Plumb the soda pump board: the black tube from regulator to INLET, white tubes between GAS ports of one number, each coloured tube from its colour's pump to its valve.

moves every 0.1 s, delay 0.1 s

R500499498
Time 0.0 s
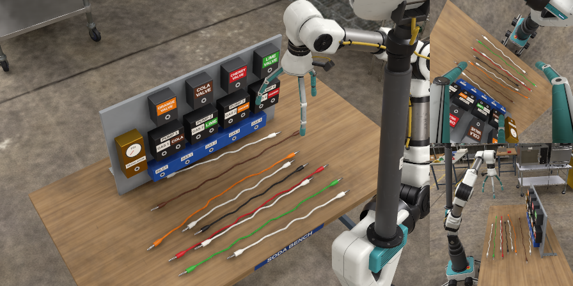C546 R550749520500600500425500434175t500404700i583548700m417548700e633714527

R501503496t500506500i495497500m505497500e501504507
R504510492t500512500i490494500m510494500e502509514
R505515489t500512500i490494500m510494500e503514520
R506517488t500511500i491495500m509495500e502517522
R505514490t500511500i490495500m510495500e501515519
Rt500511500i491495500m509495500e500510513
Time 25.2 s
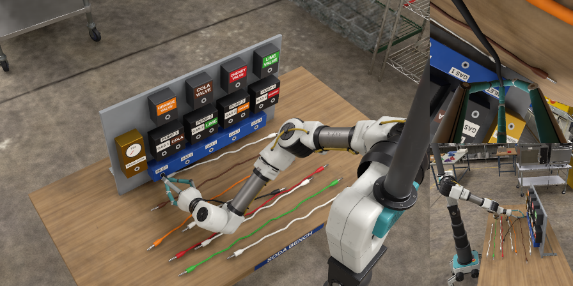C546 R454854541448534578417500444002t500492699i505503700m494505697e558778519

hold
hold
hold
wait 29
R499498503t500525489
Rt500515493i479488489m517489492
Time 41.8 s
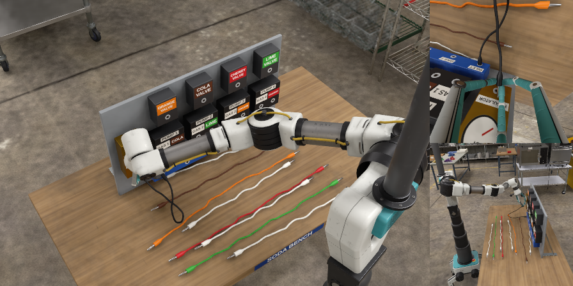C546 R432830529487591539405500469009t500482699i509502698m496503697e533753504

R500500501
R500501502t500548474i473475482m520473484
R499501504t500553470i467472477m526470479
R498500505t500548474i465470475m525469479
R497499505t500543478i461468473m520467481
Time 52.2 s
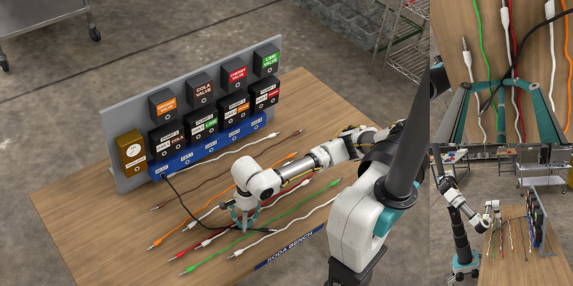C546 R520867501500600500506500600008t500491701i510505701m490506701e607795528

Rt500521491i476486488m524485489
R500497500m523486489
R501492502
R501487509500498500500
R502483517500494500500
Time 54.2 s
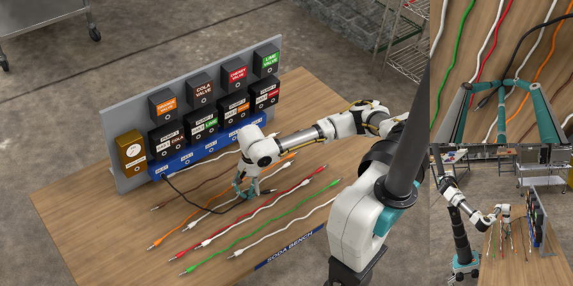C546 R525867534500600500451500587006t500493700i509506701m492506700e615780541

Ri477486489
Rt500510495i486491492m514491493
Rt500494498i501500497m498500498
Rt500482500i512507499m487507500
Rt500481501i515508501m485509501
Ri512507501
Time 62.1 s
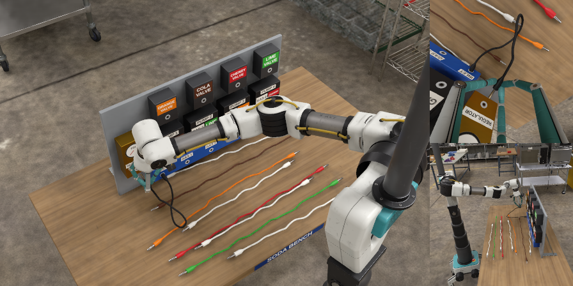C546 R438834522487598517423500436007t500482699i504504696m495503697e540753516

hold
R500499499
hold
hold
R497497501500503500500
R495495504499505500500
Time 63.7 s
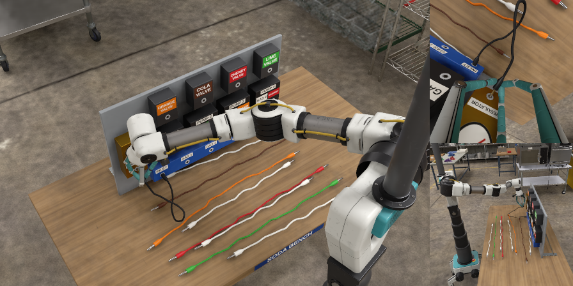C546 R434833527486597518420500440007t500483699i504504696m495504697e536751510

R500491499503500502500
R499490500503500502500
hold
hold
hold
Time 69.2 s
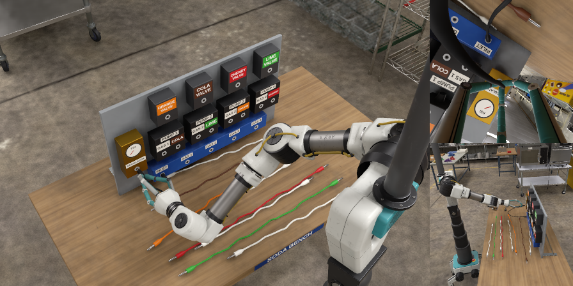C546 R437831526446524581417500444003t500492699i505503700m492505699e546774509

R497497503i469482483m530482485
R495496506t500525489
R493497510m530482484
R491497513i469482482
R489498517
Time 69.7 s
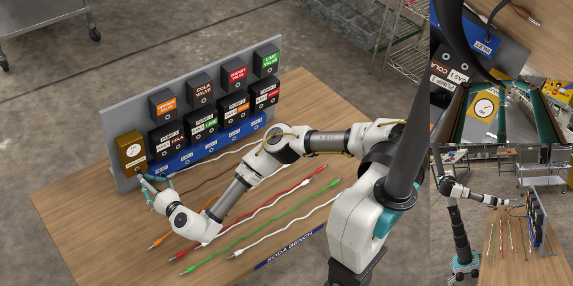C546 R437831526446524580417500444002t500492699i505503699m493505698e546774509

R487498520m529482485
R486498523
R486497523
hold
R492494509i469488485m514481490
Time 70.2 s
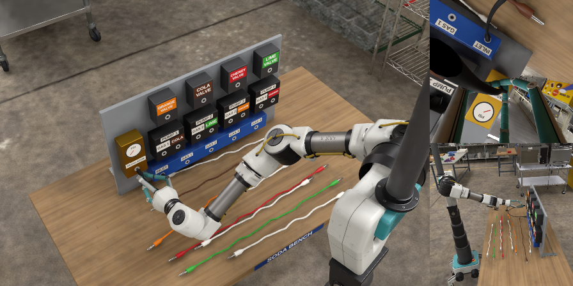C546 R435832530446525581417501445005t500493698i506496698m510507693e546774508

R501493495m508481492e498495502
R505493490t500497501i498507502m484494507
R504494490i495505502m487492507
R504494490t500504499i492503499m491490503
Rt500516494i479496491m509483492
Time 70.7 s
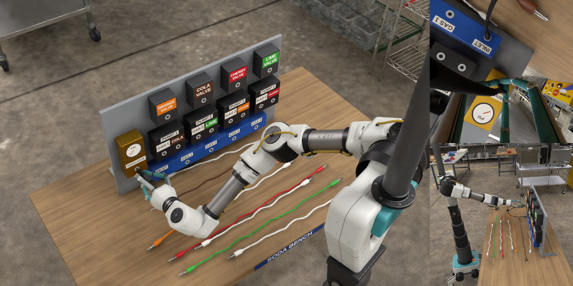C546 R434832530446525581417501444008t500488700i508497701m506509699e545773509

Rt500525490i468489483m522477483
Rt500525489i467488482m523477482
Rt500525489i467490483m515478487
Rm511479489
R500499498500500500500
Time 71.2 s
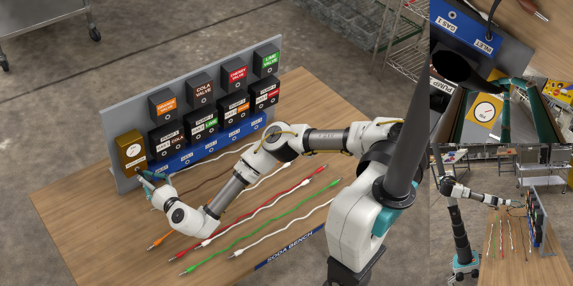C546 R435831530447524581417500445011t500492698i507492698m516506693e545773509

hold
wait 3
R500499499
hold
hold
hold
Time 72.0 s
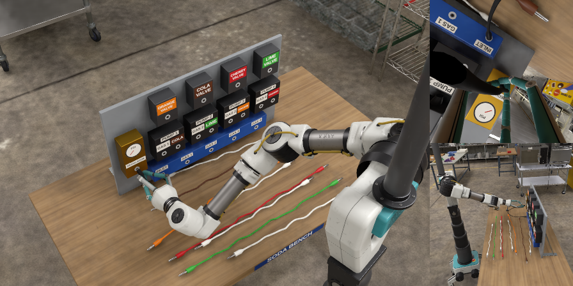C546 R435831530447524581417500445011t500492698i507492698m517506693e546773509

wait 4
Rt500523491i470489485m512486490
Rt500514494i481495491m502492496
Rt500499499i499506498m484503503
Rt500490501i511512501m472509506
Rt500490502i511512502m472508506
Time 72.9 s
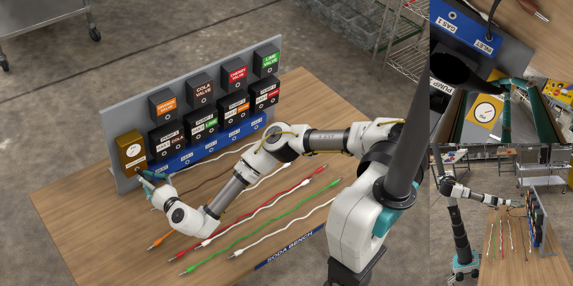C546 R435831530447524581417500445011t500491698i507494697m515508693e546773509

Ri508511502m477505505
Ri501507501m486495502
Rm495494501
Rm500495500
hold
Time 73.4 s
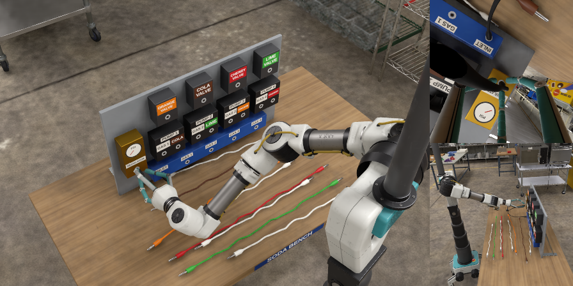C546 R435831530446524581417500445027t500481700i517510699m481511700e546773509

R501499497
R502498493
R504497489
R505497488
R506498489
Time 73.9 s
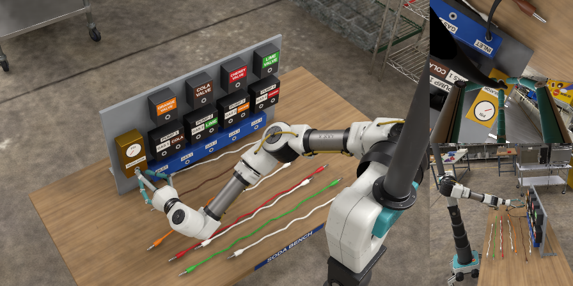C546 R436831529446524581417500445025t500481700i517510700m483510700e546773509

R505499492
R503499494
hold
hold
hold
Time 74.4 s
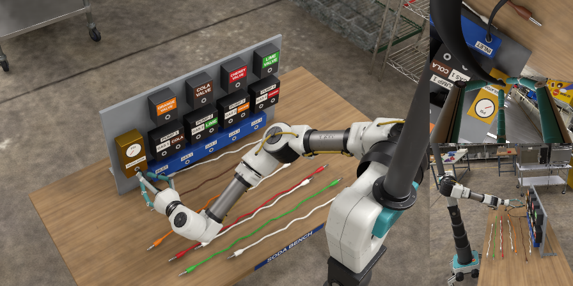C546 R437831526446524581417500445025t500481700i516510700m483510700e546773509

Rt500501500i500499500m501499500
Rt500506500i496497500m505497500
hold
Rt500506500i496498500m505497500
Rt500506500i496498500m505497500
Rt500506500i496498500m505497500
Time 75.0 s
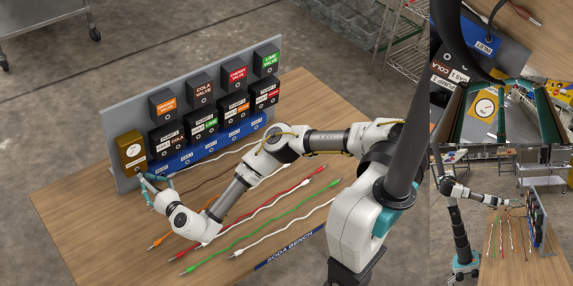C546 R437831526446524581417500445013t500489700i512507700m489506700e546773509

Rt500506500i496497500m505497500
Rt500500499i496497500m505497500
Rt500500499i495497499m501500499
Rt500506498i495497498m506497497
Rt500511497i490495496m511494495
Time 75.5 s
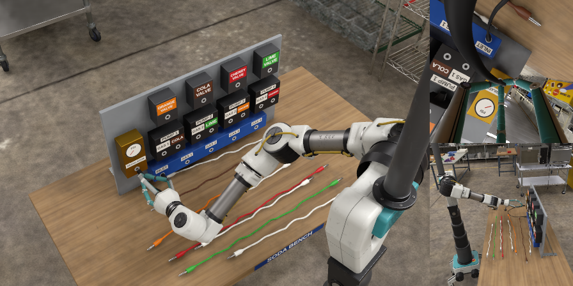C546 R437831526446524581417500445006t500491700i509504700m493504700e546773509

Rt500512496i488494495m513493495
Rt500512496i487493495m513492495
Rt500513496i486492494m514492494
Rt500514495i484491493m516491493
hold
R500499499
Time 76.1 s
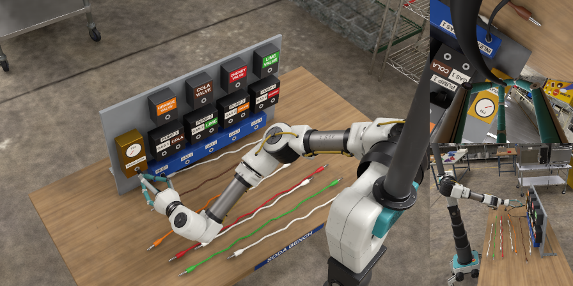C546 R437831526447524581417500445003t500493700i509505700m494504700e546773509

Rt500515494i483490492m517490492
hold
Ri482489492m518489492
Rt500513495i484491493m515491493
Rt500508497i490494496m509494496
hold
Rm510494496
R499499499t500510496i489493495m511493495
R498500500t500509497i490494496m509494496
R496500503
R494500506
R491500510
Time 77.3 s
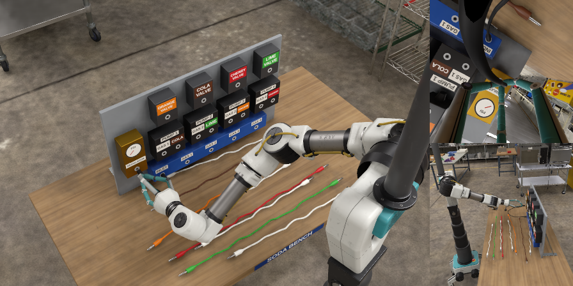C546 R437831526446524581417500445003t500493700i509505700m494504699e546774509

R489500514
R488500517
R486500521
R486501522
R488501519500500500500
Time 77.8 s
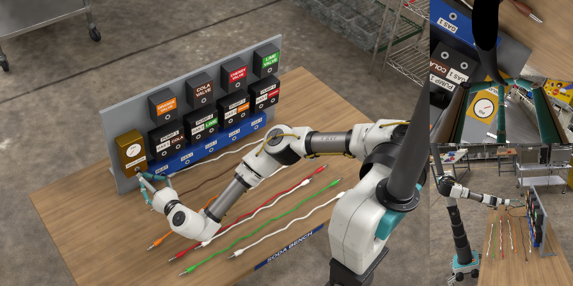C546 R435830528446524581417500445006t500490700i511505700m494503698e545774508

R492502514t500514496i486493495m511495497
R495502510t500515496i484493495m512494497
R497502507t500516495i483492494m513493496
R498502504t500517494i481491493m514492495e499498501
R498502503t500518494i480490492m516491494
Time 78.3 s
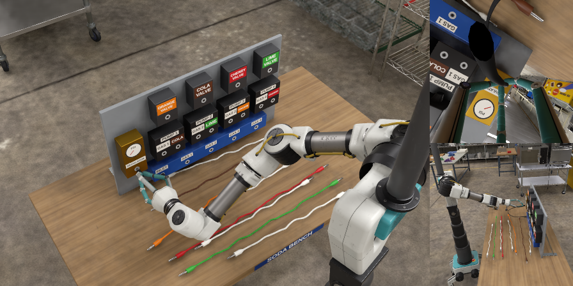C546 R435830528446524581417500444006t500490700i511506700m495503698e546774508

Rt500519494i479489492m518490494
Rt500520493i478488491m519489492
Rt500521492i477487490m521488491
Rt500522492i476486489m522488490
Rt500523491i474485488m523487489
Rt500524491i473484488m524486489
R496502506t500525491i472484487m525486488
R494502509t500526490i471483486m527485487
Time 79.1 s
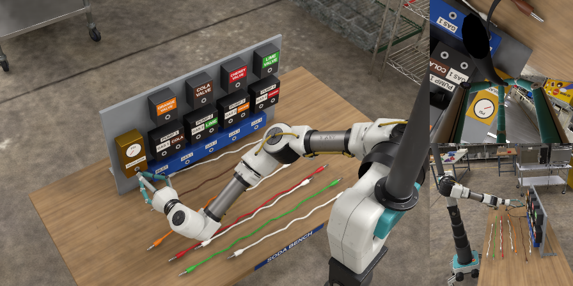C546 R435830528446524581417500444005t500491700i511506700m495503698e545773508

R492502511t500527489i470482485m528484486
R490502514t500528489i468482484
R489503516t500529488i466481483m529483485
R488503518t500530487i465481482m530483484
R488503519t500531487i464480481m531482483
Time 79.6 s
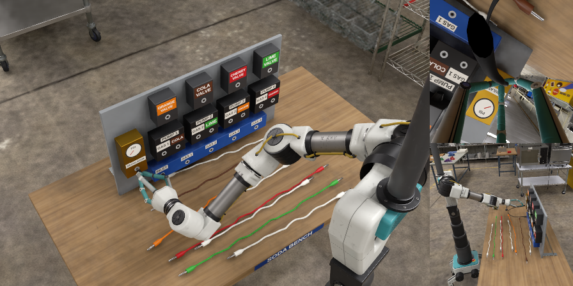C546 R435830528446524581417500444005t500491700i511505700m496502697e545773508

R487503520t500532486i462479480m532482482
Rt500533486i461479479m533481482
Rt500534485i459478478m533481481
Rt500535485i458478477m534480481
Rt500536484i457477476m535479480
hold
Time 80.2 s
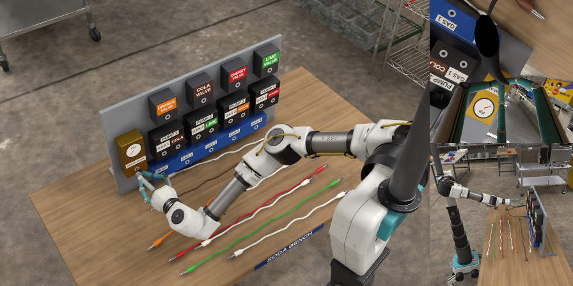C546 R435830528446524580417500444004t500491699i512505700m498502696e545773508

hold
hold
hold
Rt500500501i505494502m492504504
Rt500496501i507498502m490505504
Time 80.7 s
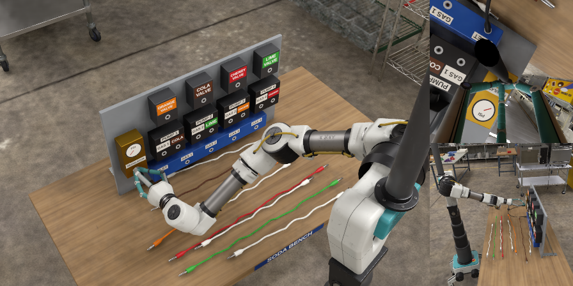C546 R432829532446523581417500444000t500494698i500509697m502500695e544772508

R503508501t500491501i512501502m485508504
R506508496t500486500i512501500m484508503
R507505492t500489500i512500500m491505501
Rt500496500i506500500
Rt500501500i502500500
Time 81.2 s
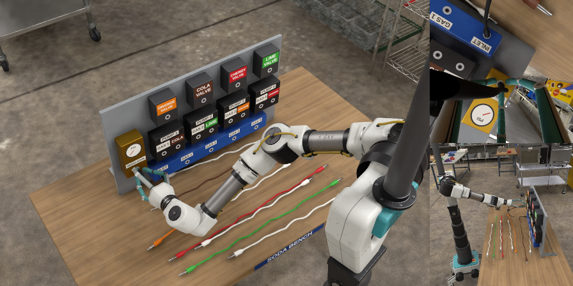C546 R433831532446525581417500444025t500479699i515510699m485509699e545773508

R501498497t500503500
R504499493i499500500
R508499487
R510499484e501500501
R509499486
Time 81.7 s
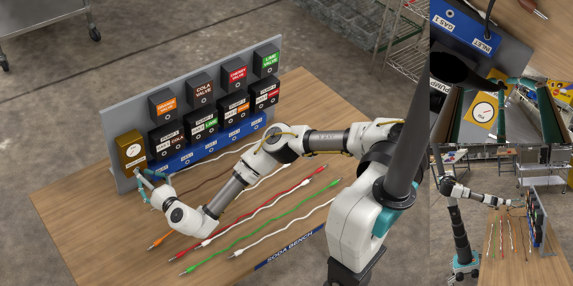C546 R434831530446524581417500444025t500481699i516510699m484509699e546773509

R506499490
R504499493
hold
hold
hold
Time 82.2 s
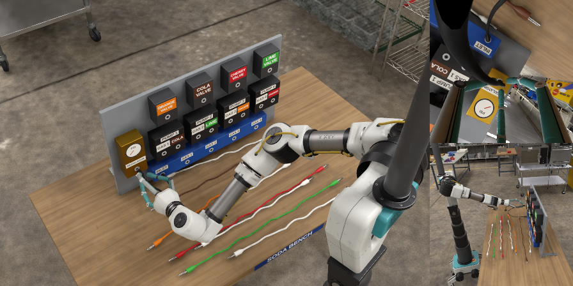C546 R437831526446524581417500444025t500481699i516510699m484509699e546773509

Rt500502500i499499500m501499500
Rt500505500i496497500m504498500
Rt500505500
Rt500505500i496498500m504498500
Rt500505500i496498500m504498500
Rt500505500i496498500m504498500
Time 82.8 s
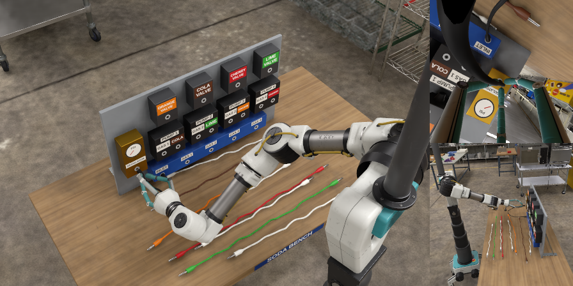C546 R437831526446524581417500444015t500487699i512507699m488507699e546773509

Rt500505500i496498500m504498500
Rt500500499i496498500m504498500
Rt500499500i496498500m504497500
Ri496497500m500500499
Ri495497499m500500499
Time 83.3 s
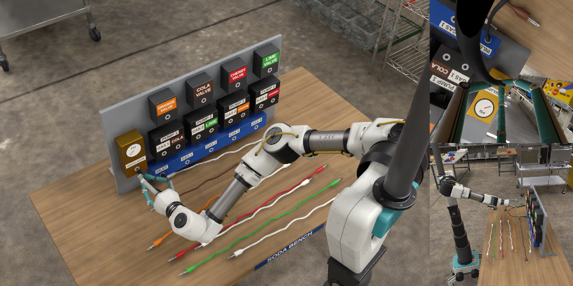C546 R437831526446524581417500444006t500490699i508504700m492504700e546773509

Rt500505498i493497497m508496497
R500499499t500510496i488494494m514492495
Rt500511496i487493494m514492495
Rt500511496i486493494m515492494
Rt500512496i485492494m516491494
hold
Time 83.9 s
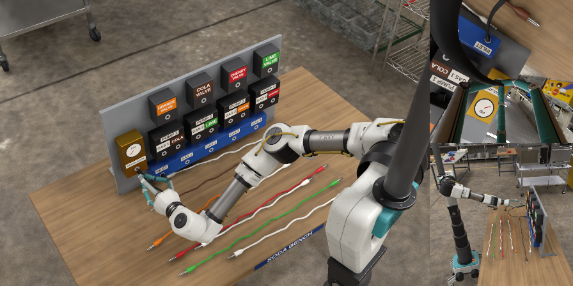C546 R437831526446524581417500444003t500490699i506503699m494504699e546774509

Ri485492493
Ri484492493m516491493
Rt500513495m516490493
Rt500508497i490495496m510494496
Rt500507497i491496496m509494496
hold
Rt500508497i489495495m511494495
Rt500507498i491496497m509494497
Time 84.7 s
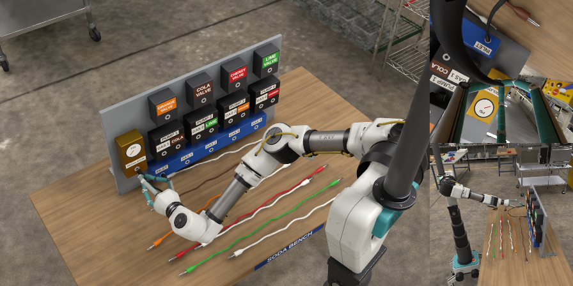C546 R437831526446524581417500444003t500490699i506503699m494504699e546774509

Rm510494497
R500499501t500508497i489495496m511493496
R499498504t500509497m512493495
R497498507t500507497i491496496m509494496
R495498510t500507498
R492499513
R490499517
R489499519t500508498i489494496m511493496
